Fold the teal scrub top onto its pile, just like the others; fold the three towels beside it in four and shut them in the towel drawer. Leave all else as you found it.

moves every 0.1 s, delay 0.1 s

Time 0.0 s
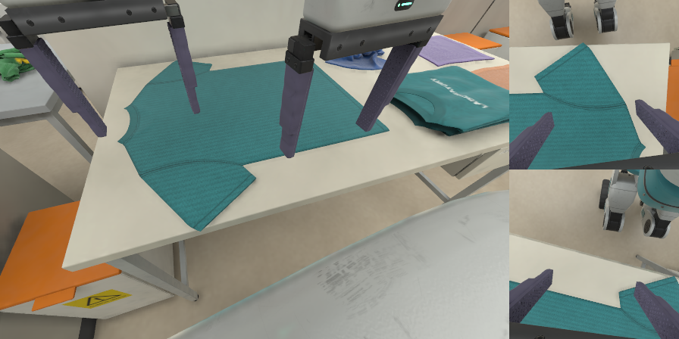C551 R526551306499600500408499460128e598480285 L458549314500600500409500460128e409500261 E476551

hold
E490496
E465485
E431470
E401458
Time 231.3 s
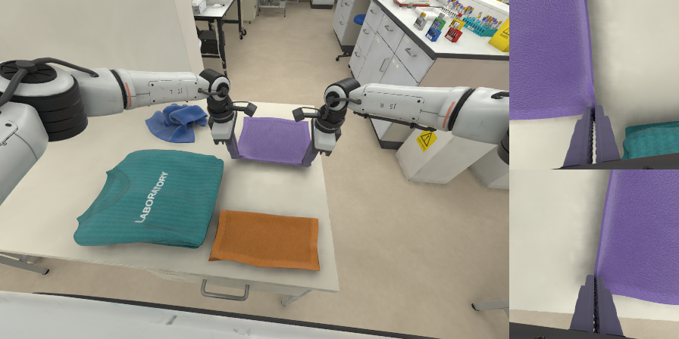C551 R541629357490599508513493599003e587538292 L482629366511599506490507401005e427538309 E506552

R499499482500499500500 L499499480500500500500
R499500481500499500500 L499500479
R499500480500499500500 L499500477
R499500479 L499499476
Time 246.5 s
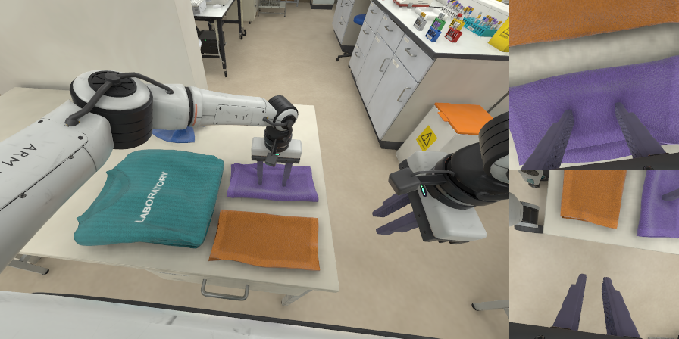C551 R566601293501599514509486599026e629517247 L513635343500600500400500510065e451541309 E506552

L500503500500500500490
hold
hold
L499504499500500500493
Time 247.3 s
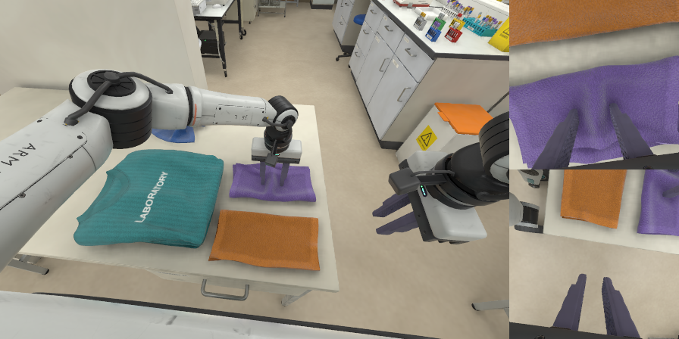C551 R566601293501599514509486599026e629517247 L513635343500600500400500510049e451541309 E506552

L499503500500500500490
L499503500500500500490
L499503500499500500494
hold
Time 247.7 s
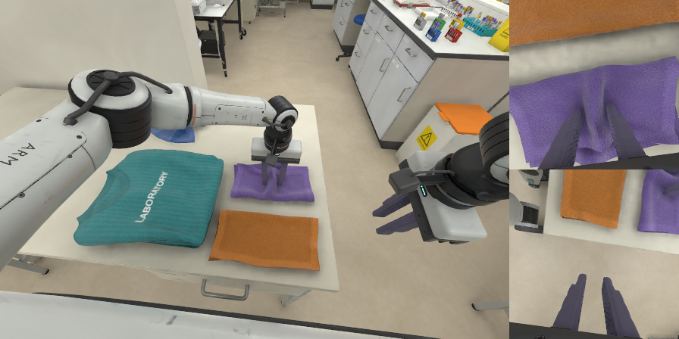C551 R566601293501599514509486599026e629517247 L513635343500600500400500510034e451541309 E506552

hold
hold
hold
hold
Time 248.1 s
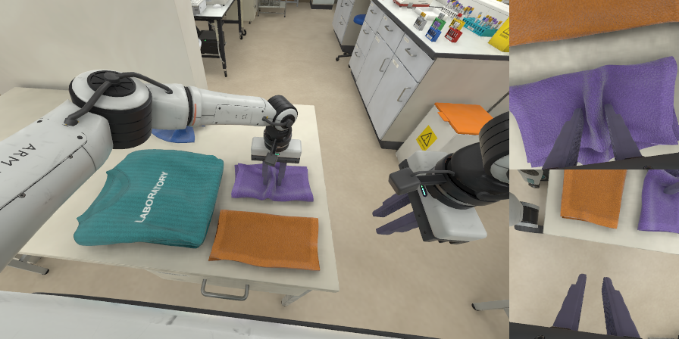C551 R566601293501599514509486599026e629517247 L513635343500600500401500510034e451541309 E506552

L500503499500500501490
L500503499500500501490
L500503499500500500490
hold
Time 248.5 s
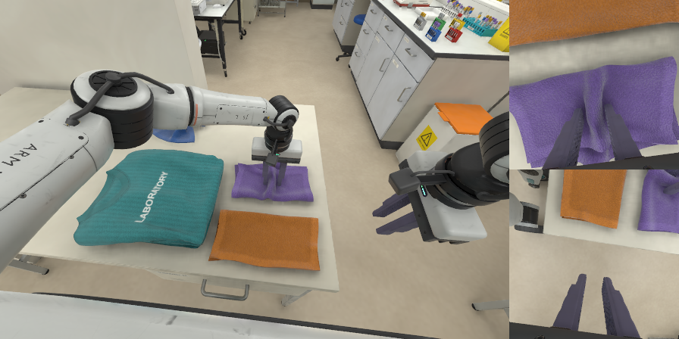C551 R566601293501599514509486599026e629517247 L513635343500600500401500510034e452541309 E506552

L499503500500500500490
hold
hold
hold
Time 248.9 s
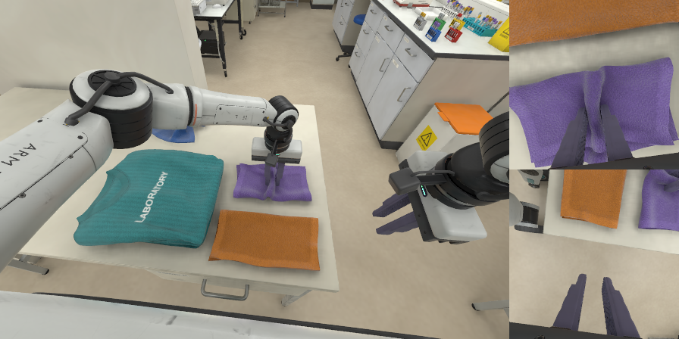C551 R566601293501599514509486599026e629517247 L513635343500600500401500510022e451541309 E506552

hold
hold
L499504500500500500490
L499504500500500500490
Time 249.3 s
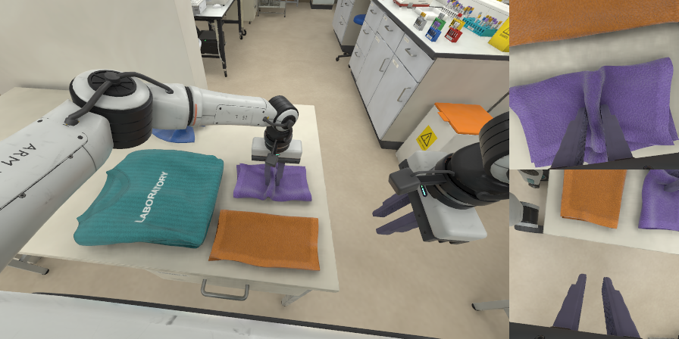C551 R566601293501599514509486599026e629517247 L513635343500600500401500510022e451541309 E506552

L499503500500500500490
hold
L499503500499500500492
L499503500499500500492
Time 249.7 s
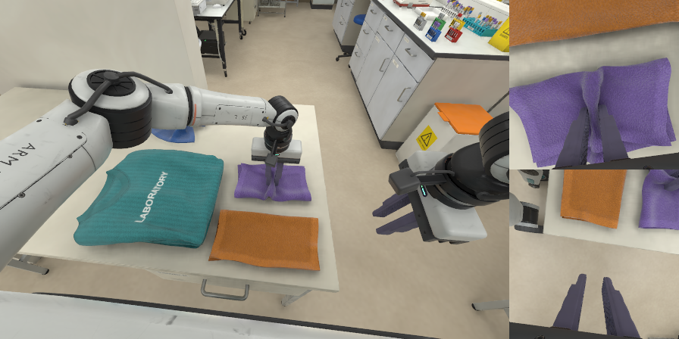C551 R566601293501599514509486599026e629517247 L513635343500600500401500510016e451541309 E506552

L499504499500499500492
hold
hold
hold
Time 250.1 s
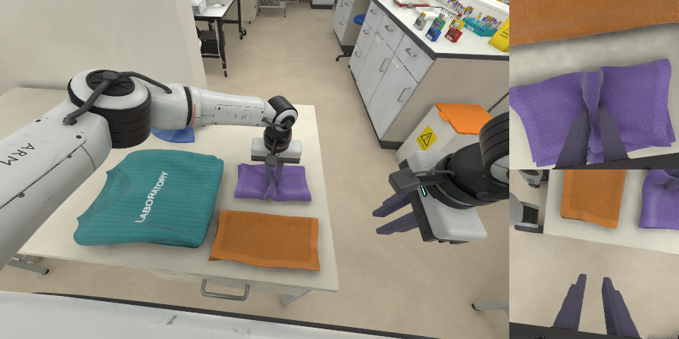C551 R566601293501599514509486599026e629517247 L513635343501600500400500509016e451541309 E506552

L500503500499500501494
L499504500499500501494
L499504500500500500494
hold
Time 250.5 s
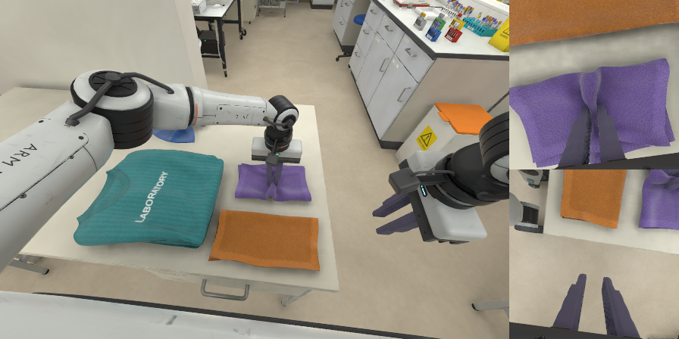C551 R566601293501599514509486599026e628517247 L513634343500600500400500510011e451541309 E506552

hold
L499502500
L499500500
L499497500
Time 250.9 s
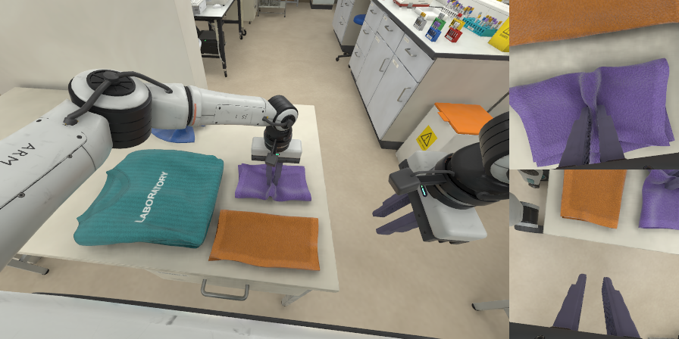C551 R566601293501599514509486599026e628517247 L513634343500600500400500510011e451541309 E506552

L500493500
L500488500
L500484500e499487501
L500482500
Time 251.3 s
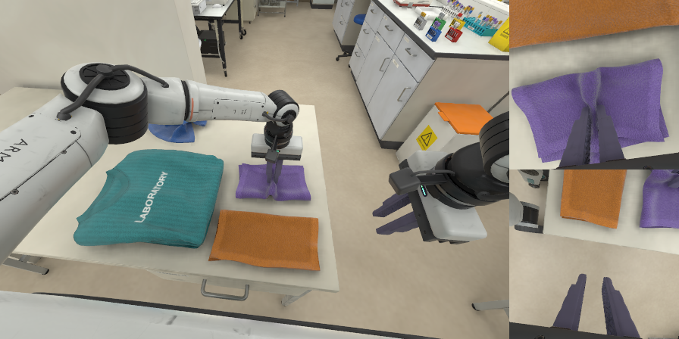C551 R566601293501599514509486599026e629517247 L513629343500600500400500509011e450538309 E506552

L500481500
L500479500
L500478500
L500478499
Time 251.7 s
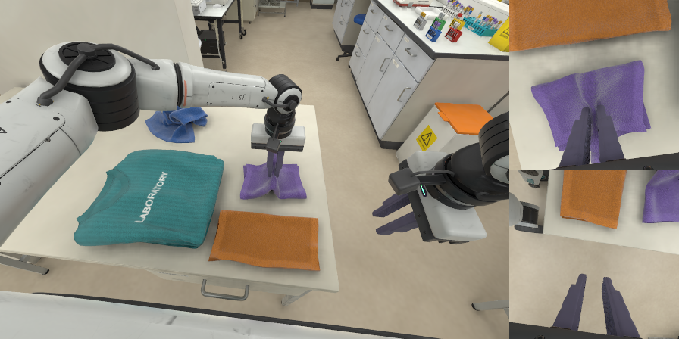C551 R566602293501599514509486599026e629517247 L513621342500600500400500510011e449532309 E506552

L500477500
L500477500
L500477500
L500477500
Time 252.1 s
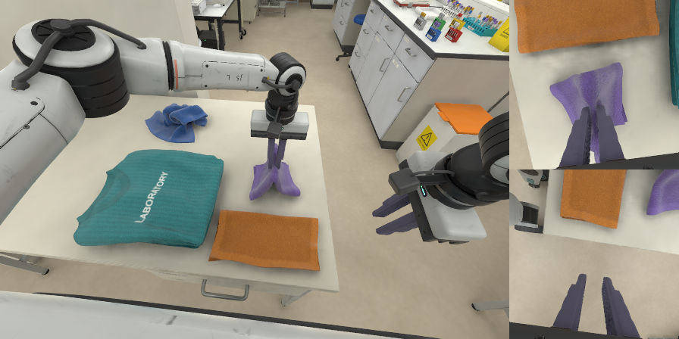C551 R566602293501599514509486599026e629517247 L513612342500600500400500509011e448528309 E506552

L500477500
L500479500
L500480500
L500483500
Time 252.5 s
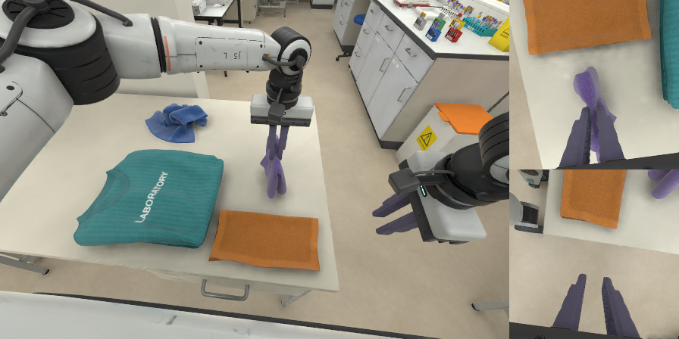C551 R566602293501599514509486599026e629517247 L513602342500600500400500510011e447523309 E506552

L500484500
L500487500
L500489500
L500493500
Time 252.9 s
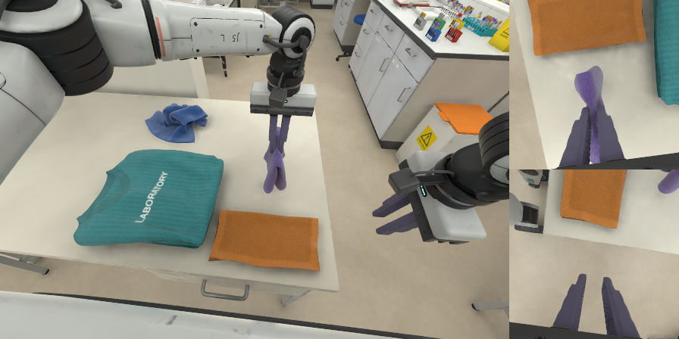C551 R566602293501599514509486599026e628517247 L513596342500600500400500510011e447520308 E506552

L500495501
hold
hold
hold
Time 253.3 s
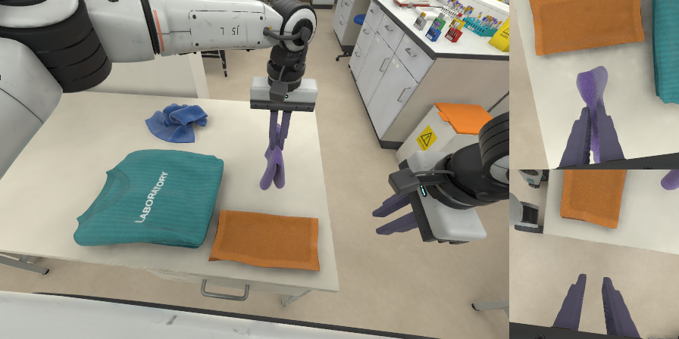C551 R566602293501599514509486599026e628517247 L513594343500600500400500509011e447519308 E506552

hold
hold
hold
hold
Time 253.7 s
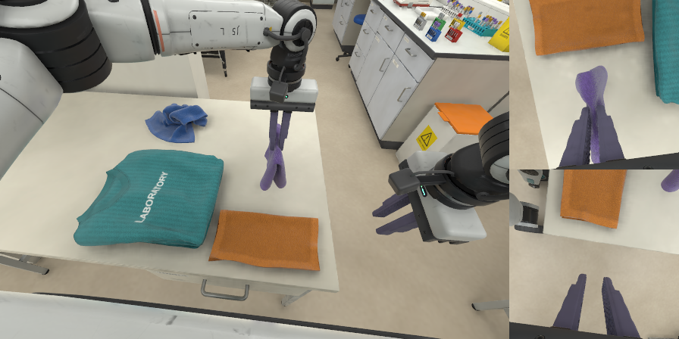C551 R566602293501599514509486599026e628517247 L513594343500600500400500509011e447519308 E506552

hold
B498500495
B495500484
B490500471
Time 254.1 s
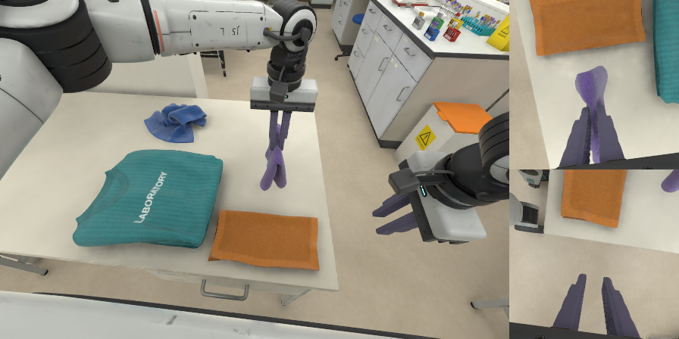C551 R566602293501599513509487599026e628517248 L513594343500600500400500510011e446519307 E506552

B485501459
R501500499501501500500 L501499498 B481501448
B478501439
R501500499 L501500500 B476501432
